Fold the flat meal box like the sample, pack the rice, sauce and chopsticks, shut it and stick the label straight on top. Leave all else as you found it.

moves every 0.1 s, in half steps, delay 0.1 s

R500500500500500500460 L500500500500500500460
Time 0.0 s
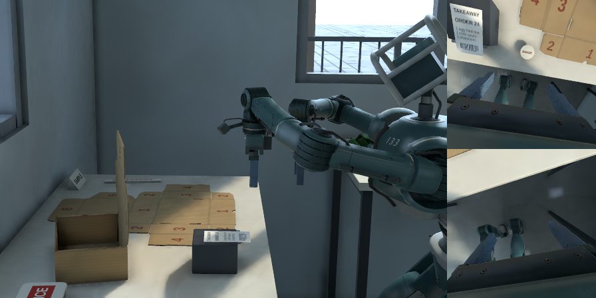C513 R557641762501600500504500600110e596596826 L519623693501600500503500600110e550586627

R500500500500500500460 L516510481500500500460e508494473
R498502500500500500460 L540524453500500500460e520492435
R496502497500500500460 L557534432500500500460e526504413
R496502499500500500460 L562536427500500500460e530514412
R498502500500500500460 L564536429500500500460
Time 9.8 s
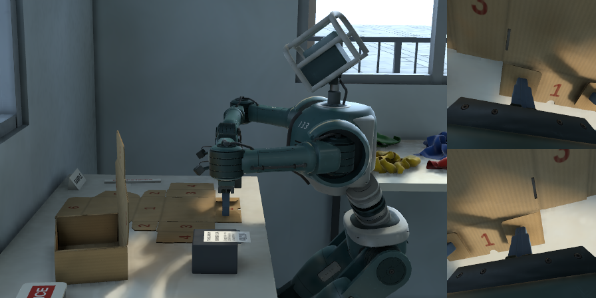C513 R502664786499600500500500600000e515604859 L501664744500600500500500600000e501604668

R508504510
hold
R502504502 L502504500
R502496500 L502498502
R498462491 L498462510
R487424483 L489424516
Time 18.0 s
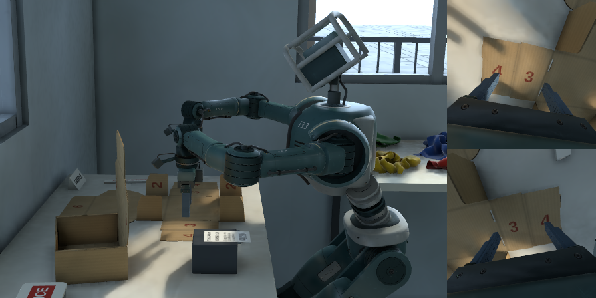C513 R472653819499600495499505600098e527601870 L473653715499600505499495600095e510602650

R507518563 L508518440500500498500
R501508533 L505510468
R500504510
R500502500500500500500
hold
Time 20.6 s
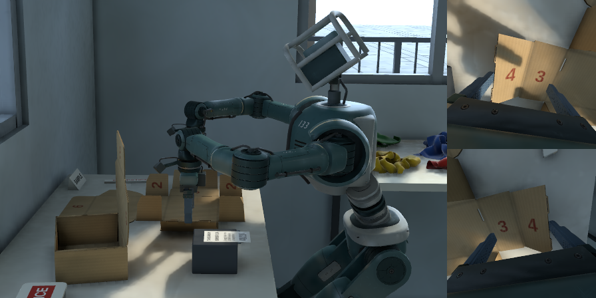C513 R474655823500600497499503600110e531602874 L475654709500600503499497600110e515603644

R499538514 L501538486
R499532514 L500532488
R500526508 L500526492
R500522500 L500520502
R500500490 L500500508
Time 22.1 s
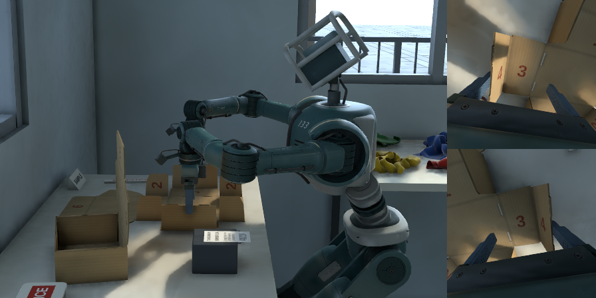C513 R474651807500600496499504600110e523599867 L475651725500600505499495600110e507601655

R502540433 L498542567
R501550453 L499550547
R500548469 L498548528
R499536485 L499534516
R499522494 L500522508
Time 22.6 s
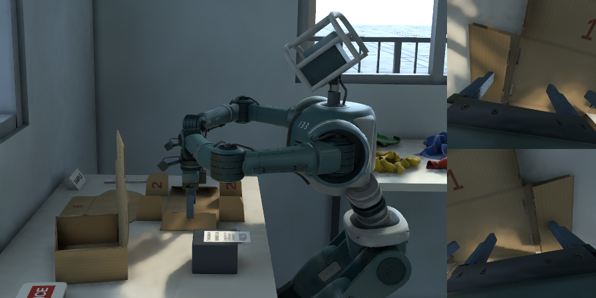C513 R475661792500600495499505600110e514604858 L474661740500600505499495600110e501605667

L500512502
R500506500
hold
L500502500
R500502500
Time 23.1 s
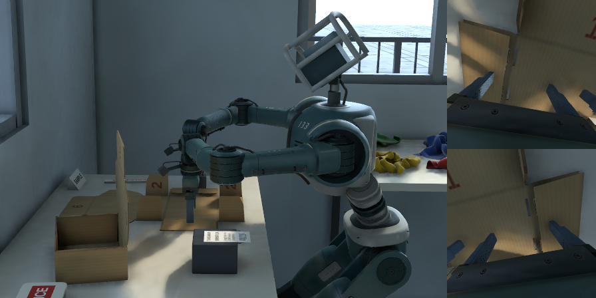C513 R475664791500600496499504600110e514605858 L474663741500600505499495600110e501607668

hold
hold
R500462498494500499500 L500462502506500501500
R500422498490500500500 L498422502508500500500
R499404504489500502500 L499404496510500500500
R499410514490500500500 L499410487510500500500
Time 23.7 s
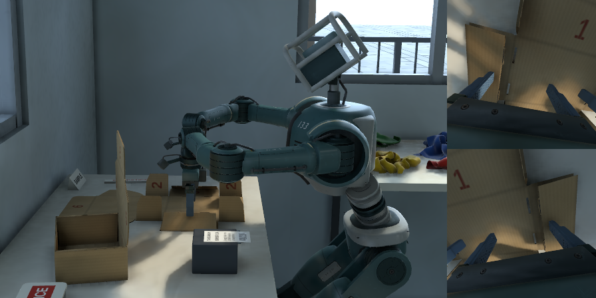C513 R475656791500600492499508600110e515602859 L474655741500600508499492600110e501603667

R499422536490500498500 L499424463510500500500
R500438561490500498500e539482539 L500440439508500500500
R498462579492500500500e549492547 L500462422508500500500
R498484587492500500500e557502551 L501482416510500500500
R498512579492500500500 L502512421510500500500
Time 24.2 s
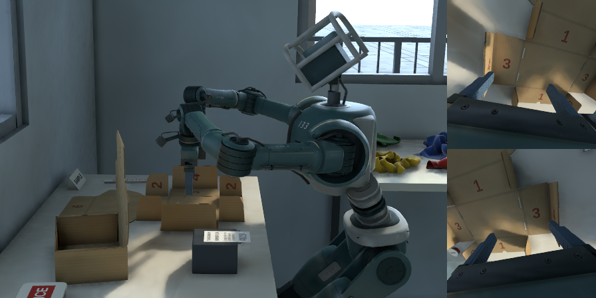C513 R474637803500599483499517599110e524597867 L474637729500599517499483599110e508598655

R499532563492500500500 L501532435508500500500
R499544536492500498500 L499544463506500499500
R498542512 L500542490504500499500
R500526500498500500500 L500526502
hold
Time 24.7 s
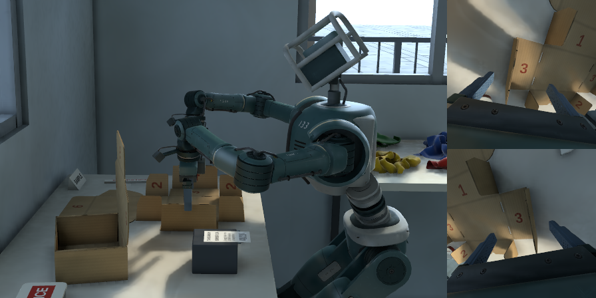C513 R474645816500597476499524597110e533601875 L474644716500597524499476597110e517604642

R500500500
L500500500
hold
hold
R501526494 L499526506
R501554486 L498554512
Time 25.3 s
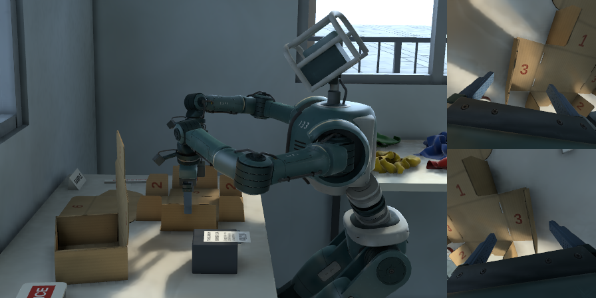C513 R474646816500597476499524597110e533602875 L474645716500597524499476597110e517604642

R499568484 L499568516
R499566484 L499564516e497522504
R500552488 L500552512e497514504
R502538488 L500538510
R502520480 L500520520
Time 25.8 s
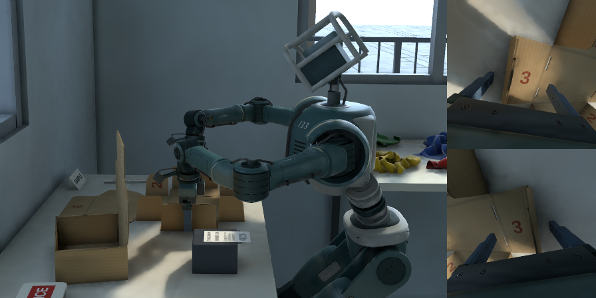C513 R474661812500597476499524597110e532607874 L474661720500597524499476597110e515610644

R501508467e480496486 L497508532
R499506465 L499506535502500500500
R500506471 L501504527
L501504516
hold
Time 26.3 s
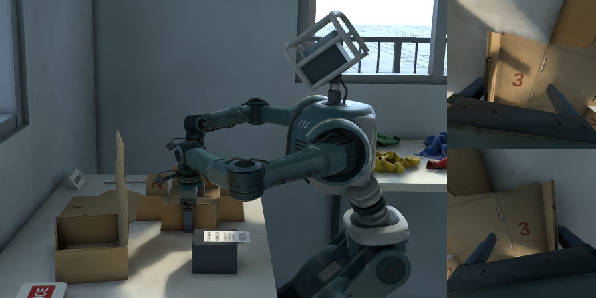C513 R474663807500597478499522597110e528607871 L474663725500598522499478597110e512610648

hold
R500492490 L500490510
R500476488 L500476510
R501458484 L501458515
R502450480 L502450519
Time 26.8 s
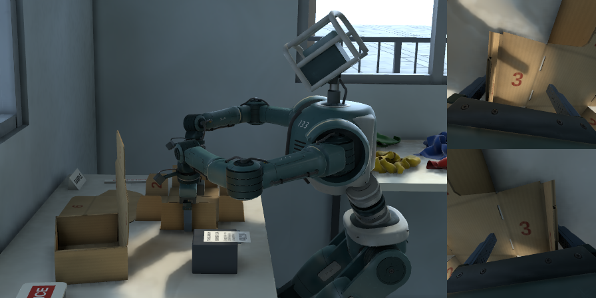C513 R474662807500598478500522598110e528607871 L474661725500598522498478598110e512609648

R502448472 L500448529
R501450464 L501448535
R503454456 L501454543
R502460449 L500462549
R501468445 L499468555
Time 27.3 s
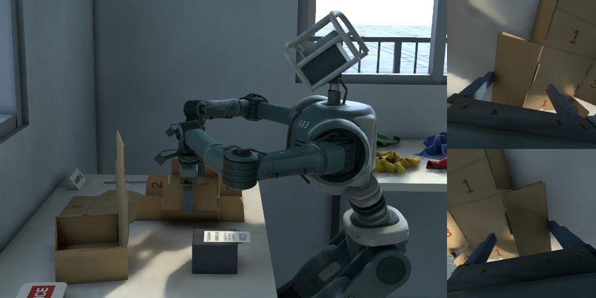C513 R474649801500597478500522597110e525602869 L474648731500598522498478597110e508604653

R503480447 L499478553
R501492465 L499492535
R501500484
L501504506
hold
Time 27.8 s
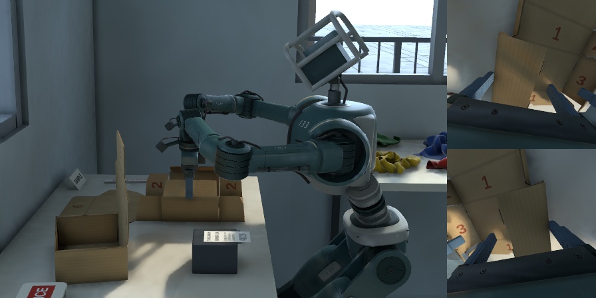C513 R475643792500597478499522597110e519600864 L474642740500597522498478597110e504601660

hold
R500498518 L500498482
R500488551e531494529 L500486449
R499460563 L501460437
R502432551498500500460 L502434449502500500490
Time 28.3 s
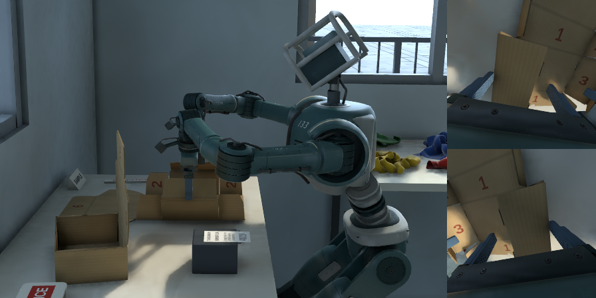C513 R474642797500597476499524597110e522600866 L474641735500597523499477597110e506601656

R516438511504500501460 L493442464498480498500
R541468461510500500460 L479472475493448493500
R556490428515500499460 L471494484490426490500
R562498419516500499460e464472458 L468500489490420490500e493474515
R559506420514500501460e461470451 L464500495491422492500e489476524
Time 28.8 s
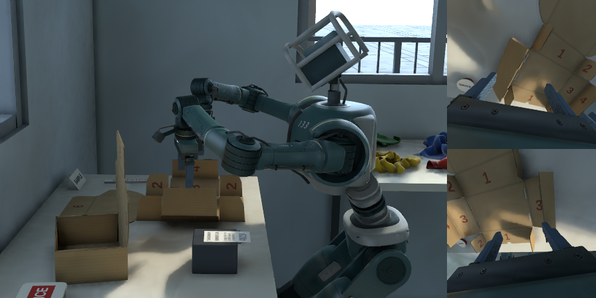C513 R482631795500598482499518598078e522594865 L470631726497598520467481592100e509595653

R559512420514500501460 L461500500491422492500
R557524422515500499460 L458504508490420490500
R553532423515500499460 L454506513490420490500
R550542425512500500460 L448508522489420492500
R550548425508500500467 L445512529489420492500
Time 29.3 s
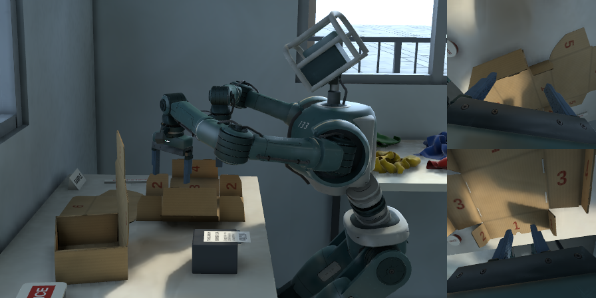C513 R497635774500600496499504600033e510588849 L459631727496600507412493547100e504591663

R550548429 L445520529493436493500
R551548431 L446530526496458497500
R557548434e476512428 L456546517498480500500
R560548437e480508427 L469558510
R557544432 L483566505
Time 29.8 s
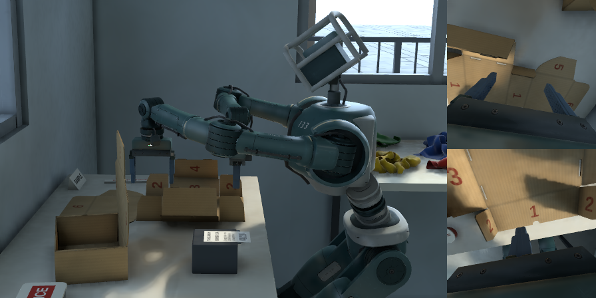C513 R511648755500600501499499600000e501590829 L446638734500600500400500500100e498592681

R548536426 L492566500
R531524431 L498558502
R510510441 L500546500
R498502461 L500528500
R497500483 L500512500
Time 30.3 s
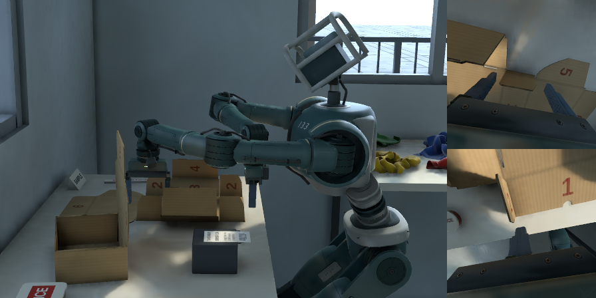C513 R521656737500600501499499600000e498593808 L443654734500600500400500500100e497600682

hold
hold
R498500502 L502500498
R489500504 L515500499
R481500504 L529502498500498500500
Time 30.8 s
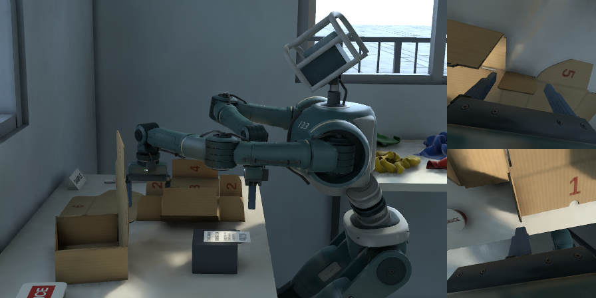C513 R520656735500600500499500600000e498593806 L444655734500600500400500500100e497601682

R481500504 L527502499
R485500501 L516500499
R486494499499500506500 L514492501
R484486501499500516500 L518486502
R476478499499500524500 L524478501
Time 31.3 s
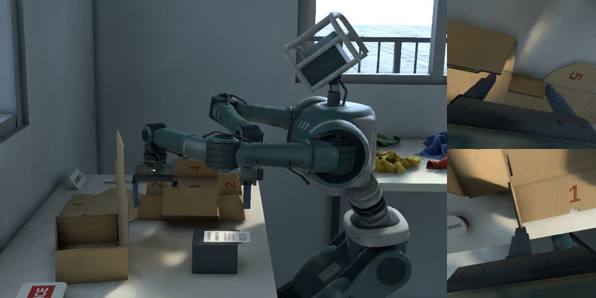C513 R516656735499600500499500600000e498593808 L449655734499600500400499499101e498600677

R467474499500500531500 L530474502
R459474500501502537500 L538474502
R453478500500502541500 L546478503
R449482500499500543500 L551484502e508484479
R447488499500500541500 L553488503
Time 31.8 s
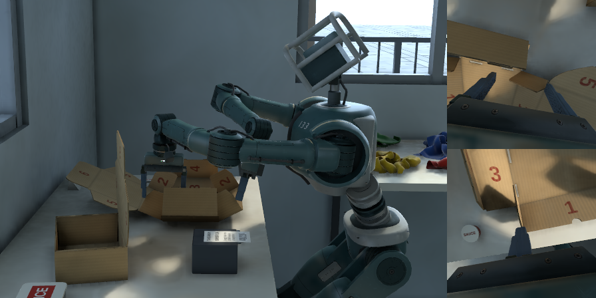C513 R509649735473596500499500600000e500584806 L456647734497600500400497498101e500596672

R447492499501500537500 L553496503
R449494500500500531500 L553502503499500494489
R453496500500500520500 L547508501
R455498501 L539514500500502492481
R457504501 L529516500
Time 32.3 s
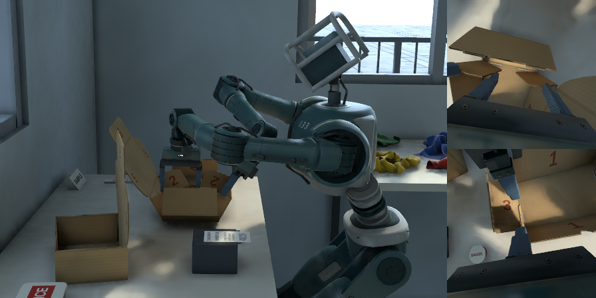C513 R498646735446584499498500600000e502578803 L468644735497600500400497498091e502593667

R461508502 L524518501499500494485
R459514502 L524524503
R461518502 L524526503
R477518501
L510522500
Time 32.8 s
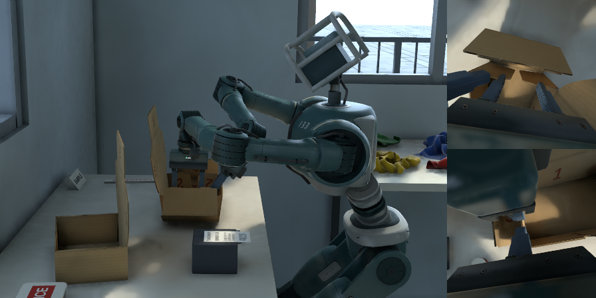C513 R489645735445584499499500600000e501579806 L472646735497600500400497498064e502594666

hold
hold
R505474507500502500540 L508520500499502494494
R516436520498500498540 L510520500
R515424548489498492540
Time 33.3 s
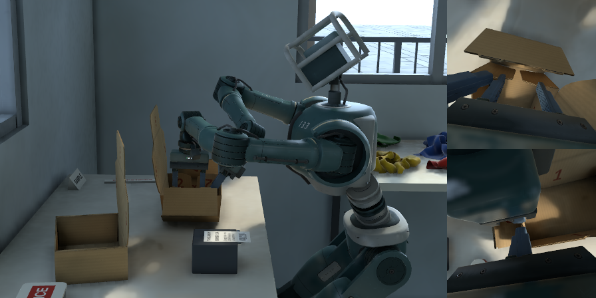C513 R489644736446584500499500600000e502578806 L473646735498600500400498498066e502594666

R502440580484494487540
R490458598481494482540 L506520499
R485472601481494482540
R481478602481494482540 L504516499
R476482605481494482540
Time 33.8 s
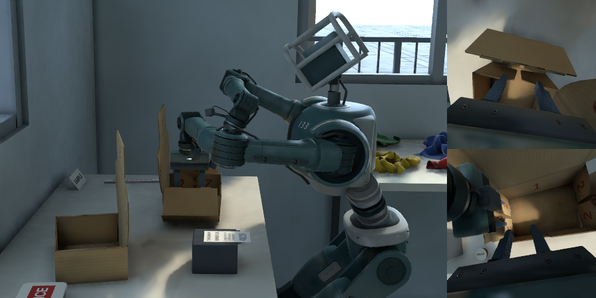C513 R490629756456589485496514599043e508577839 L473647735499600500400499499058e502595666

R472486606479494481540e577546622
R472488606479494481540
R470490604481494482540
R468494604481494482500
R466498603481494482500
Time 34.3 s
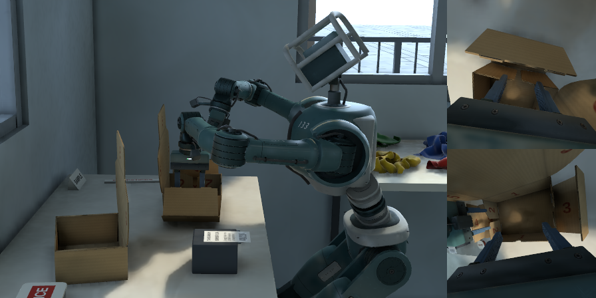C513 R483625784473590466494534594088e528590870 L474647735499600500400499499058e502595666

R466502603481494482500
R469514602481494484500
R475530593483494484500
R483556564483494482500e518520510
R490574529483494482500
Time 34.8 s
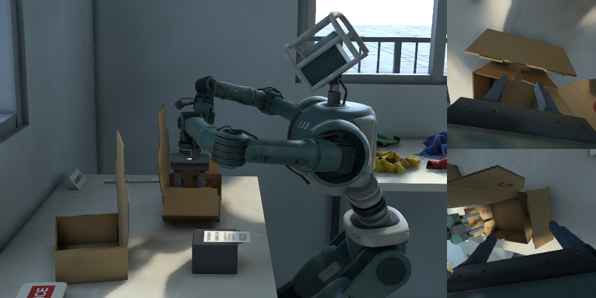C513 R476628810489585449496551586110e542599879 L474647735499600500400499499058e502595666

R496568499484496487500
R499550484490498490500
R499526484495498495500
hold
hold
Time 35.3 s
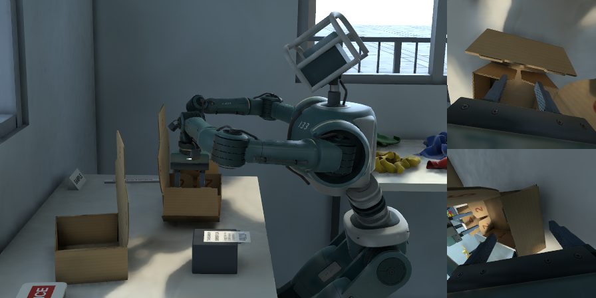C513 R474642812500579438499562579110e541604879 L474647735499600500400499499058e502595666

hold
R499538475
R500568453 L504514499
R502542449 L502514498
R501492457 L502512498
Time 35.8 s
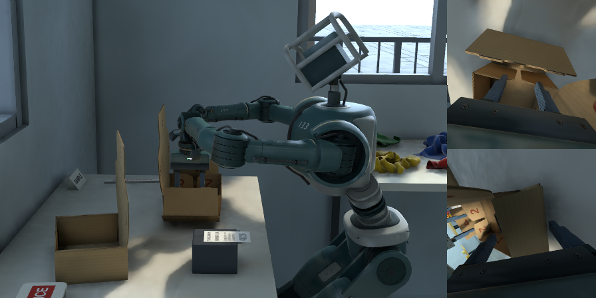C513 R475650806501579438499562579110e539606878 L474647735499600500400499499058e502595666

R500462459
R501460455500500500486
R501470453504500499500e477480485
R501484455506500499475
R499496465510500500500
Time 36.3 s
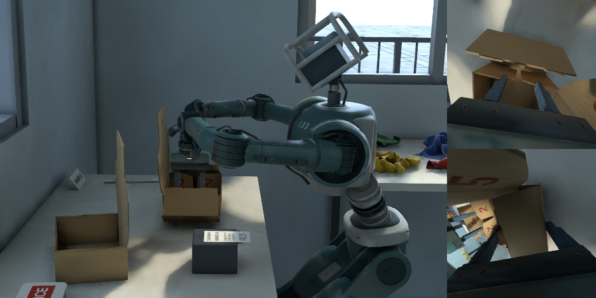C513 R475643794501580440499560580094e533604875 L474646735499600500400499499058e502595666

R499506477514500501479
R500512492520500500500
R500518502528500502484
R499522506533500507500
R499522504532500513496
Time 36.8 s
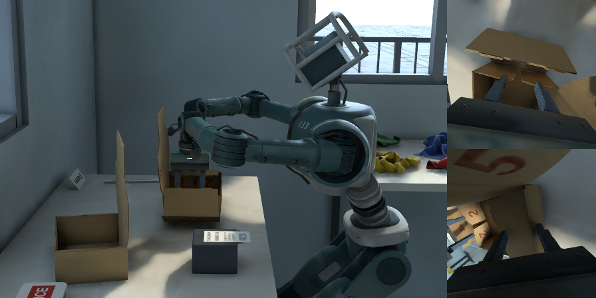C513 R475645791499590457499543590059e527600870 L474646735499600500400499499058e502595666

R499524504531502519500
R498524502532504525496
R494530501534506532500
R489536502533508536500
R482538507533510536500e472488468
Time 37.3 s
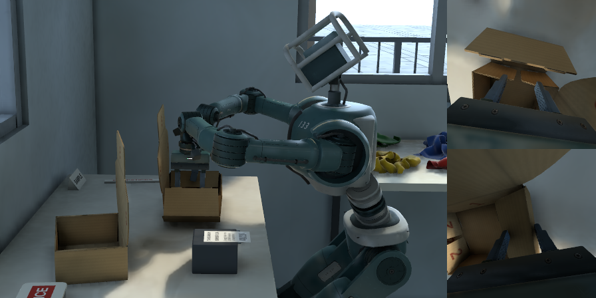C513 R474652792478597487496512599053e522596866 L474646735499600500400499499058e502595666

R478534510534512532494
R482530517534514521500
R491528523531514508490
R497518522520510502487
R498512518508504500490
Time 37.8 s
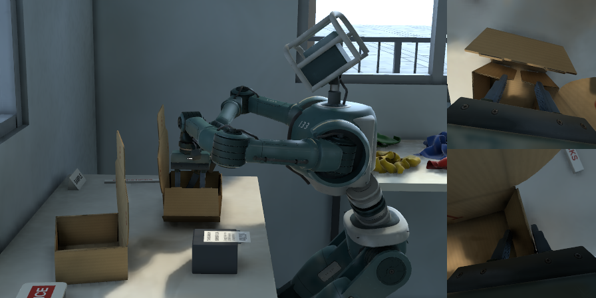C513 R471659796459589518507483598038e514594857 L474646735499600500400499499058e502595666

R500514518504502499490
R500512520502502498490
R500512520502502498490
R500510518502502498490
R500510512494498499490
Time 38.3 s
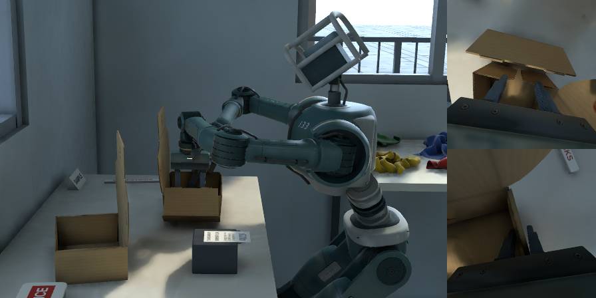C513 R471660799459590518507483598022e516594859 L474646735500600500400500499058e502595665

R499510504486492499490
R499512496480492498491
R498516491482492498493
R499514494490496498494
R499514496498498498495
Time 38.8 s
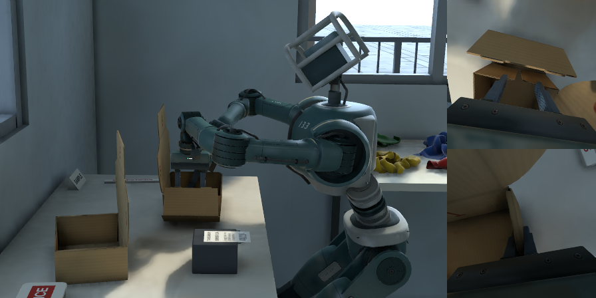C513 R471660798458591500499500600009e522597866 L474646735500600500400500499058e502595666

hold
hold
R499510504505502497513
R498510510509504498500
R498518512509504498500
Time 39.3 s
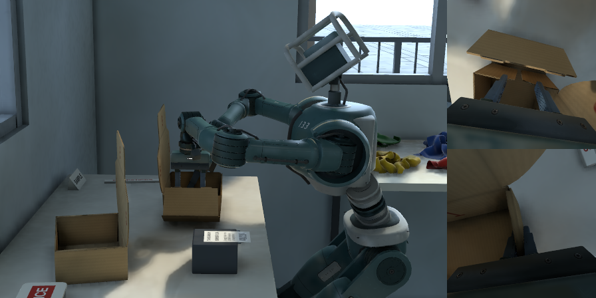C513 R471661798459591502500498600015e522597866 L474646735500600500400500499058e502595666

R498522508
R499522506504502499500
R498522508506502499500
R498522508506502499500
R498524508506502499505
